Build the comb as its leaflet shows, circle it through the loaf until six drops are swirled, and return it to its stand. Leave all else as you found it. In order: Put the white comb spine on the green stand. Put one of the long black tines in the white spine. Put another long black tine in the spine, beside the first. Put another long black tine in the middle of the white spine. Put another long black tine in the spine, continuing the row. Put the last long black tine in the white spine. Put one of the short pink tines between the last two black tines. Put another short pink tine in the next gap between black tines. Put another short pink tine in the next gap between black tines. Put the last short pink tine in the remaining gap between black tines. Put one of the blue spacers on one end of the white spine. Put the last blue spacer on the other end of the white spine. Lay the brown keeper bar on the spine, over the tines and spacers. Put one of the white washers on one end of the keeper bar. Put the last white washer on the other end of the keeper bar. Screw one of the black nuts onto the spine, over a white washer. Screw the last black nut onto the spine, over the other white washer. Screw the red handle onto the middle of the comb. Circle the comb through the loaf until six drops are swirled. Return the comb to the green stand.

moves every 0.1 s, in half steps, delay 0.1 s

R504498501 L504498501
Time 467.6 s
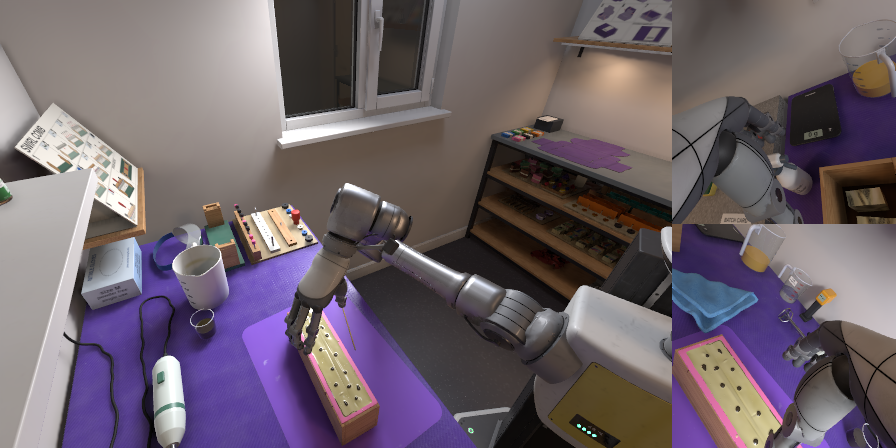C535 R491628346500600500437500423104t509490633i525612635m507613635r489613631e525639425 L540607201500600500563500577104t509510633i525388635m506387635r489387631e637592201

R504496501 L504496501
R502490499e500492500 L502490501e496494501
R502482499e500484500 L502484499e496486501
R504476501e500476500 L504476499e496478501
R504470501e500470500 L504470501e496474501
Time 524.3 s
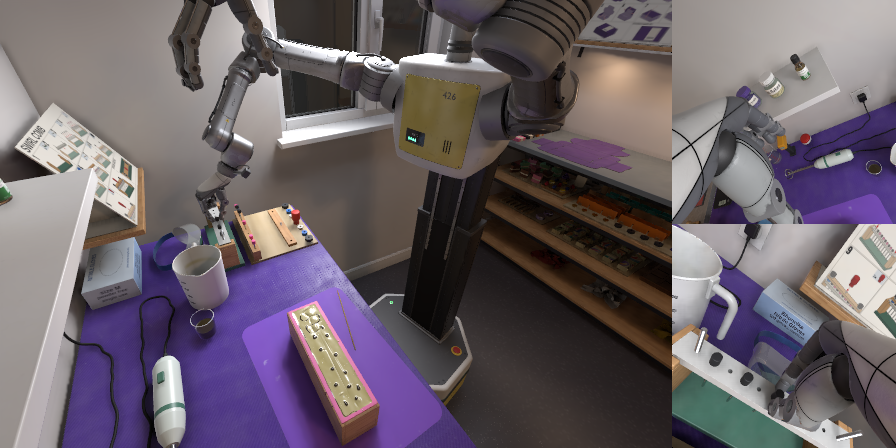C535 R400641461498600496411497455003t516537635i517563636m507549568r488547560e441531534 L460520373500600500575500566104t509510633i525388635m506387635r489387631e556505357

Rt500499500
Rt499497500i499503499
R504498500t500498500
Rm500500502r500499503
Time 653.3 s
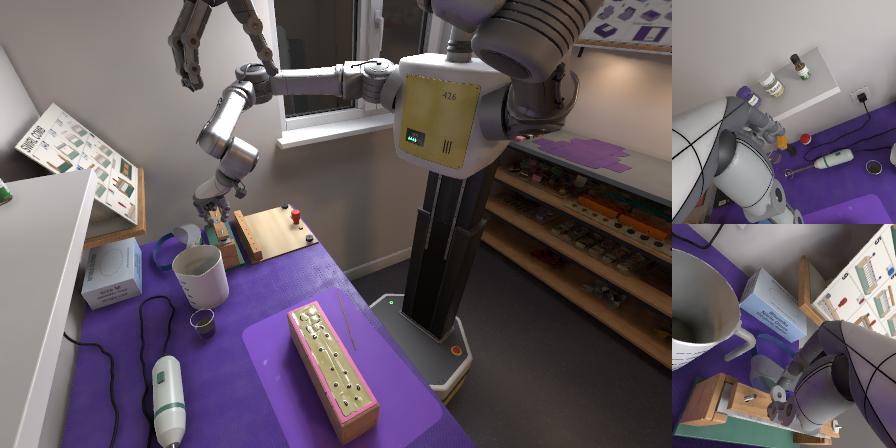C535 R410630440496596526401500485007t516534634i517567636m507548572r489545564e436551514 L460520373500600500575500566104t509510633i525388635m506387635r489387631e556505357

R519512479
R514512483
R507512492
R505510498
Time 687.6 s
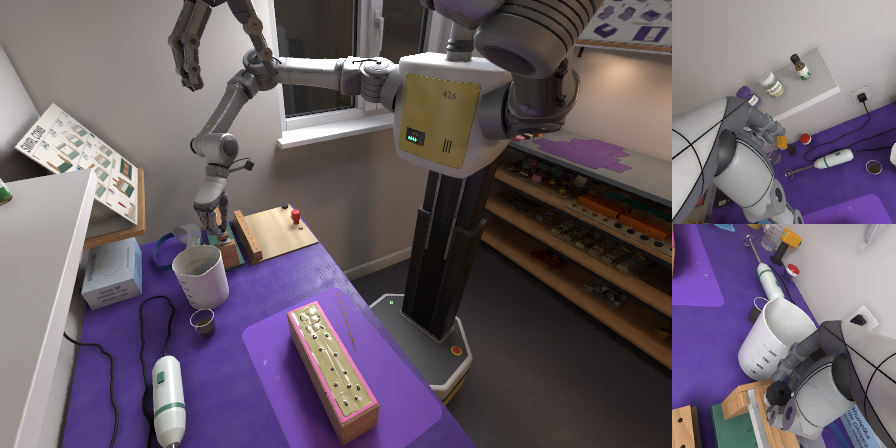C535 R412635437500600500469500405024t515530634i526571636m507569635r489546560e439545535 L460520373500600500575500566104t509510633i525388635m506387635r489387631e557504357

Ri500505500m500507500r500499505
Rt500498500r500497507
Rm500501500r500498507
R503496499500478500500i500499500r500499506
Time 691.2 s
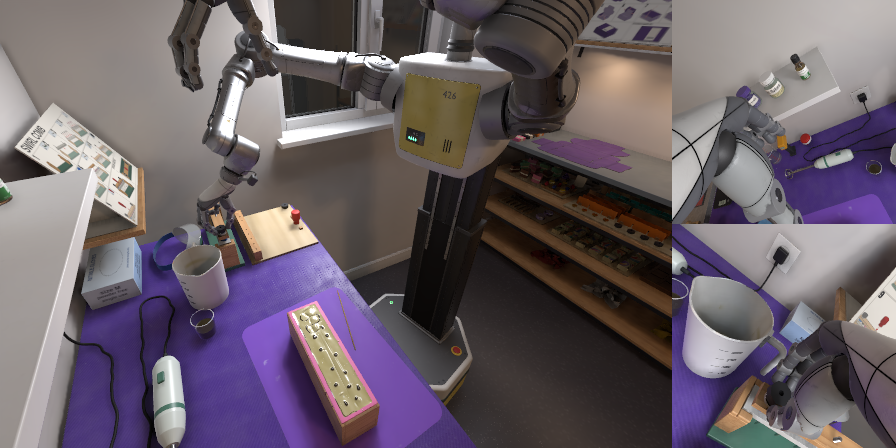C535 R412635437500600501411500454023t515531634i526571636m507569636r489543571e438531519 L460520372500600500575500566104t509510633i525388635m506387635r489387631e557504357

Rt500508498i499493499m500497498r500500498
R504498500500502500500t501513496i499491498m499494497r500500497
R505500498500534500500t501511497i499493499m499496499r500500497
R504500497500578500500t501511497i499492498m500495499r500500497e495514431
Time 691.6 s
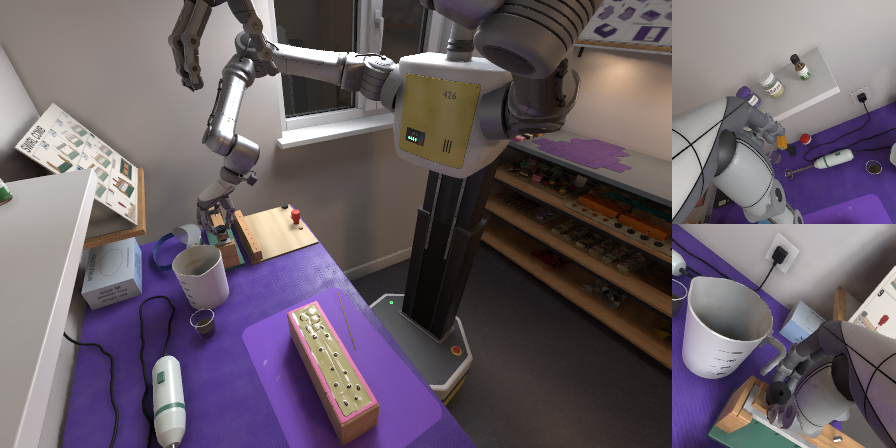C535 R412635438500600500409500458020t516532634i526569635m507568634r489544569e438532517 L460520373500600500575500566104t509510633i525388635m506387635r489387631e556504357

R504500497500604500500t501512497r500500497
R504500497502612501500t501514496i498491497m500495498r500500497
R504500497503614499500t501516495i498491497m500494497r500501497
R504500497503614499500t501516495m500495498r500501497
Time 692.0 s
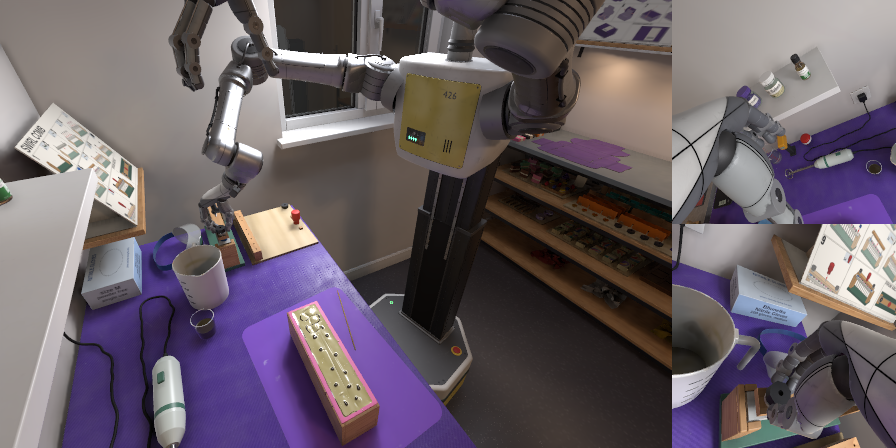C535 R412635437500600499405501533020t515532634i526568635m507567635r489544565e438537500 L461520373500600500575500566104t509510633i525388635m506387635r489387631e556504357

R504500500503614499500t501516495r500501497
R504500500502614501500t501516495r500501497
R504500500502612501500t501516495
R503500499501612498500t501516495r500501499
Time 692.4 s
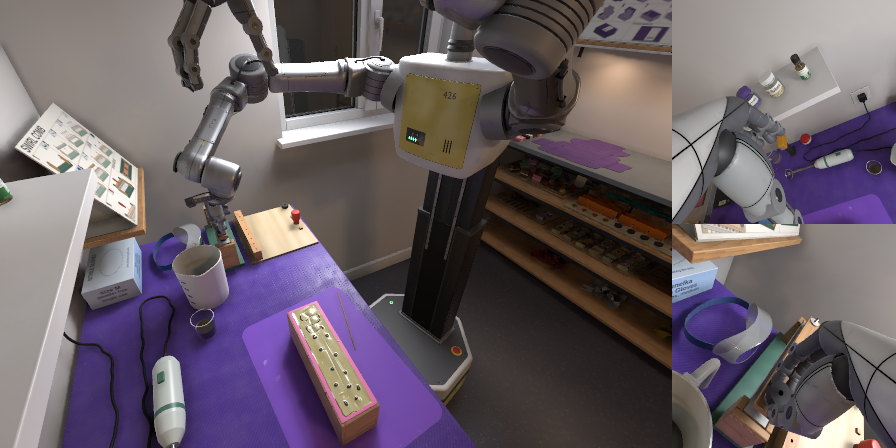C535 R412635437500600500462500592019t516532634i526568635m507567634r489545561e440548487 L460520373500600500575500566104t509510633i525388635m506387635r489387631e556504357

R502500501501614498500t501516495r500501499
R502500501500614500500t501516495
R503500502500612500500t501516495
R503500504500612500500t501516495
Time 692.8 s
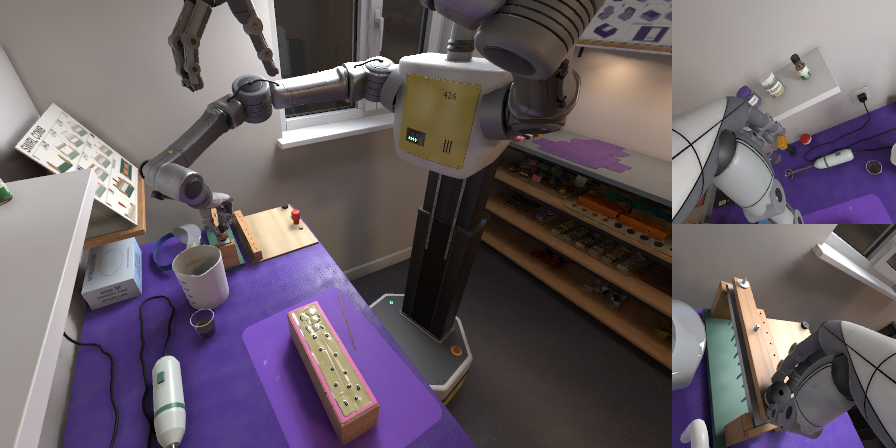C535 R412635437500600500544500590019t516532634i526569635m507567635r489546560e442559481 L460520373500600500575500566104t509510633i525388635m506387635r489387631e557504357

R503500504500614500500t500516495
R503500504499612502500t500516495
R504500505499612502500t500516495
R503500506498614499500t500516495
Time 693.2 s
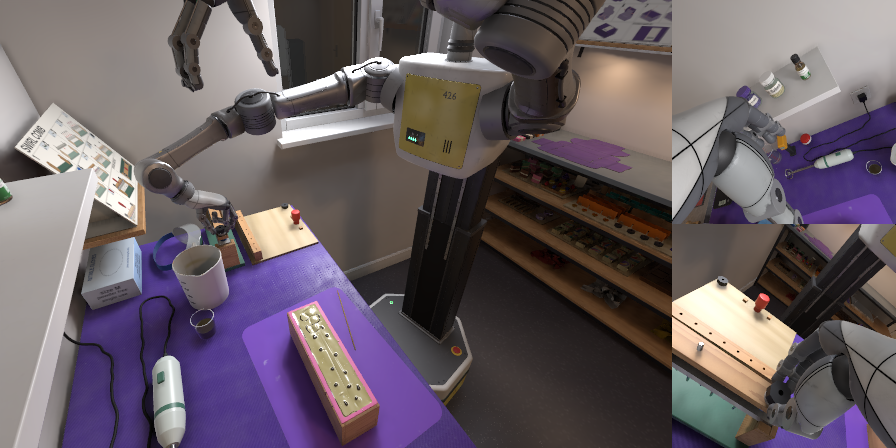C535 R412635437499600501596501527019t516532634i526568635m507567634r489546560e440566491 L460520373500600500575500566104t509510633i525388635m506387635r489387631e557504357

R502500505498614499500t500516496
R503500504497614501500t500516496e489508618
R503500504497614501500t500516496
R503500504496614500500t500517495
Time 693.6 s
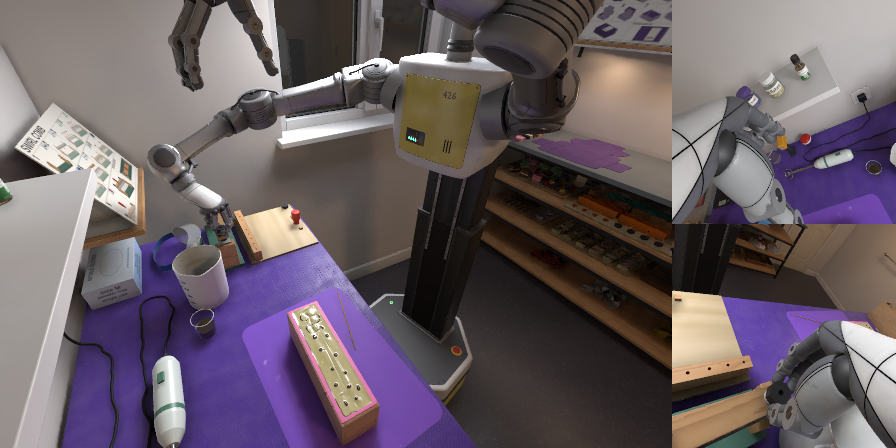C535 R412635437499600502584502446019t515532634i526568635m507567634r489546560e438567517 L460520373500600500575500566104t509510633i525388635m506387635r489387631e557504357

R504500505496614500500t500517495
R505500503497614501500t500516495
R505500503497600501500t500516495
R506500501496582500500t500516495i499491498
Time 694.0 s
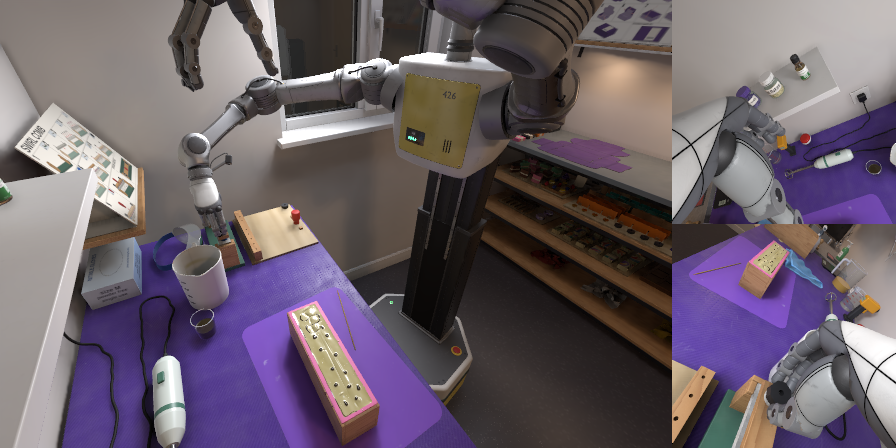C535 R411635437500600502516502401019t516532634i526568635m507567634r489546560e440560536 L460520373500600500575500566104t509510633i525388635m506387635r489387631e557504357

R507500499497574501500t500516495e497424498 Le494502503
R507500499497556501500t500516495e494418478
Rt500517495
R506500501500506500500t500516495
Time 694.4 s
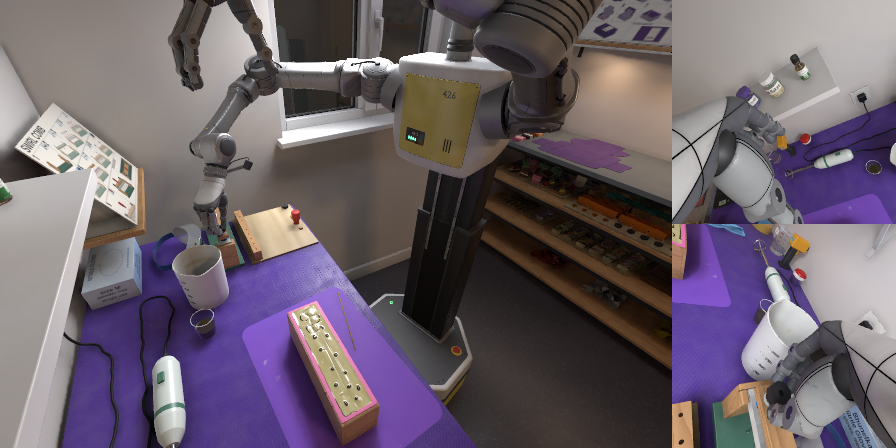C535 R412635437500600500470500405019t516532634i526568636m507567634r489546560e439546536 L460520373500600500575500566104t509510633i525388635m506387635r489387631e557504357

Rt500515496m500496499
Rt500515496
R504498500t500515496
Rt500515496
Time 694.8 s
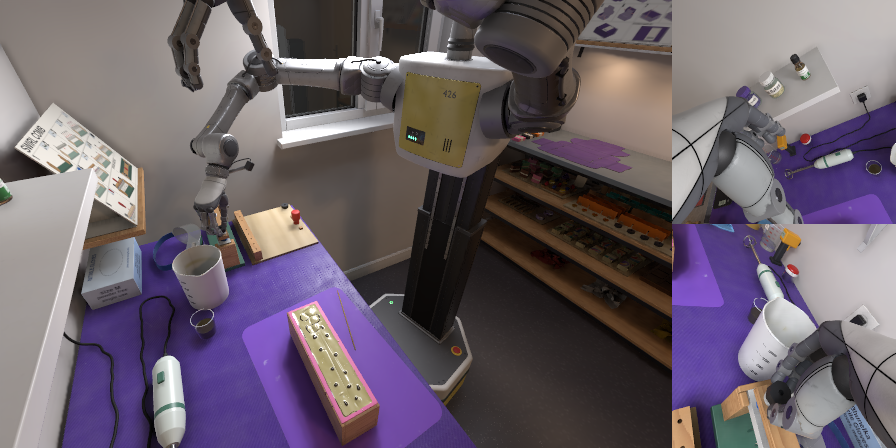C535 R412635437500600500469500405019t516532634i526568636m507567635r489546560e439545535 L460520373500600500575500566104t509510633i525388635m506387635r489387631e557504357

R504498500t500515496
Rt500515496
Rt500509497i499494498m500497499
Rt500502500i500499500m500499500
Rt500499500i500501500m500501500
hold
Rt500499500i500501500m500501500
Ri500501500m500501500
Rt499496500i500504500m500504500
Rt499495500i499506500m500508500r500498504
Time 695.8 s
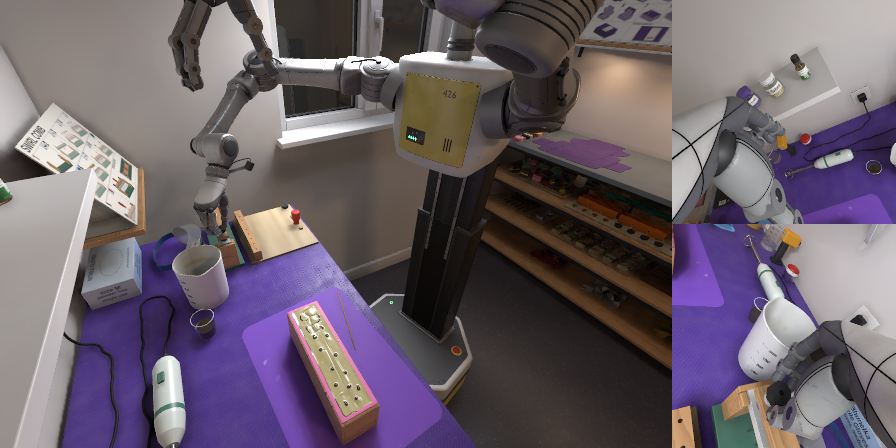C535 R412635437500600500469500405024t515530634i527571636m507570635r489546560e439545535 L460520373500600500575500566104t509510633i525388635m506387635r489387631e557504357

Ri499504500m500506500r500497507
Rt500499500r500497507
Rr500499506
Rr500500504
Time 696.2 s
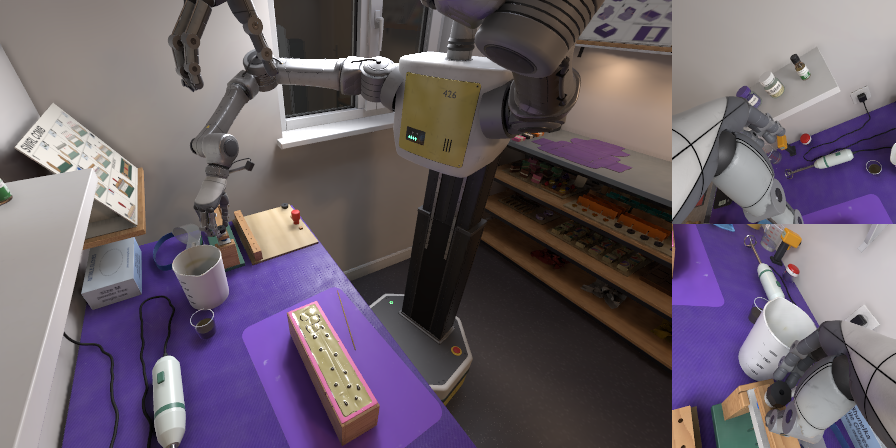C535 R412635437500600500469500405034t514526634i526576636m507576635r489543567e439545535 L460520373500600500575500566104t509510633i525388635m506387635r489387631e557504357

R503498499500488500500r500501503
R504498500502460501500
R504498500500436500500r500500501
R502498501498420499500
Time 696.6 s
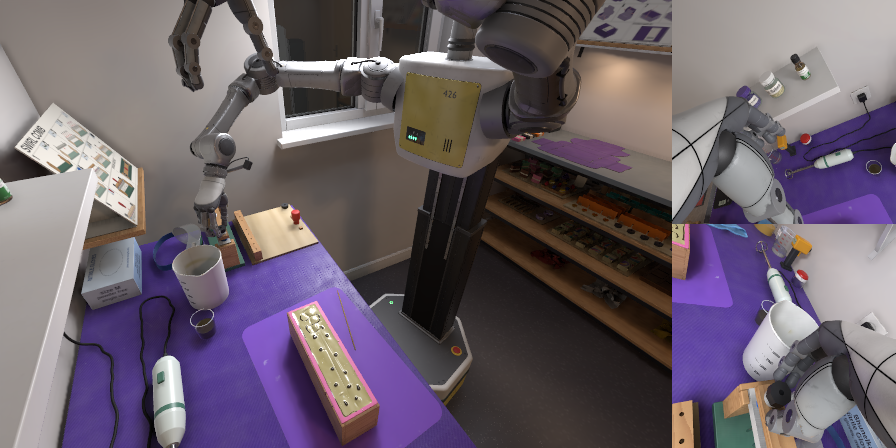C535 R412635437500600501489501401034t514526634i526576636m507576635r489544571e440554537 L461520373500600500575500566104t509510633i525388635m506387635r489387631e557504357

R503498499498406499500
R504498497500396500500
R505498496500392500500
R505496496500390500500
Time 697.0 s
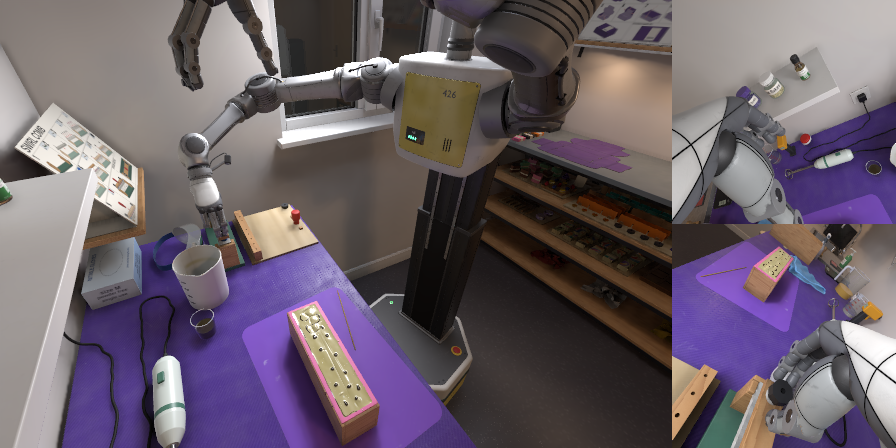C535 R412635438500600500557500418034t514526634i526576636m507576635r489543571e438565523 L460520373500600500575500566104t509510633i525388635m506387635r489387631e557504356

R505498498503390499500
R505496498504390500500
R505496498503392502500
R505494498503392502500
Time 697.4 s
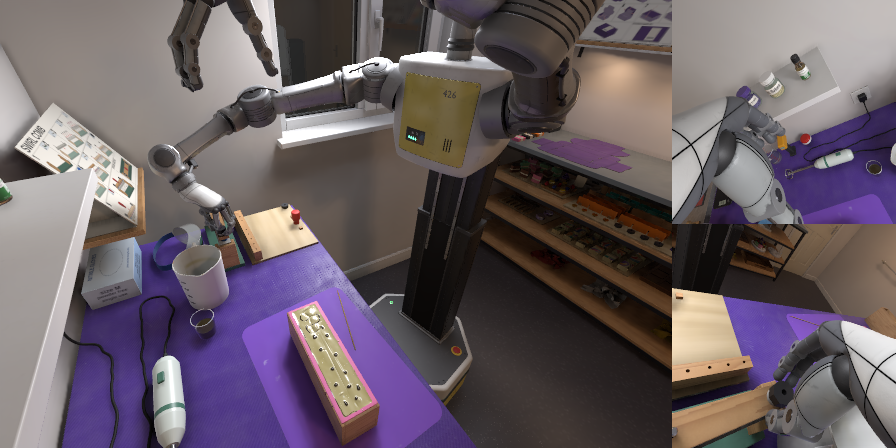C535 R412636437501600498599499486034t514526634i526576636m507576635r489543571e439566498 L460520373500600500575500566104t509510633i525388635m506387635r489387631e557504357

R505494498505390503500
R505494498505390503500
R506494501503392504500
R506494501503392504500
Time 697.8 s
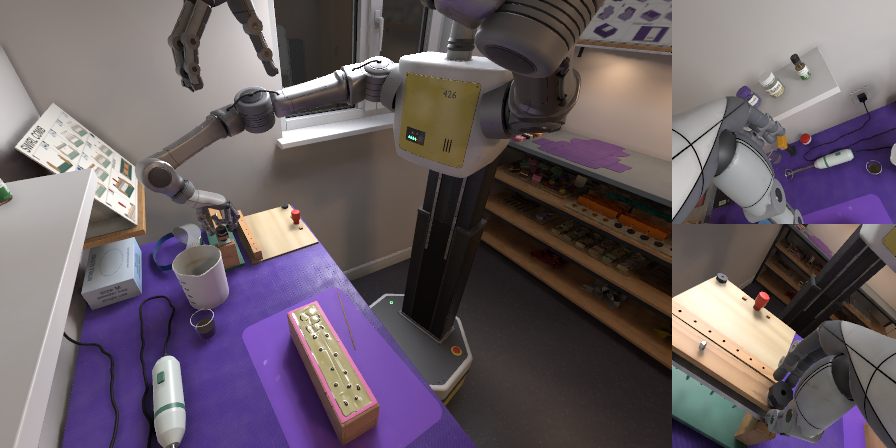C535 R412636437501600498578500563034t514526634i526576636m507576635r489543571e442560483 L460520373500600500575500566104t509510633i525388635m506387635r489387631e557504357

R503496502503390504500
R502496501503390504500
R502494501503390504500
R503494502503392504500
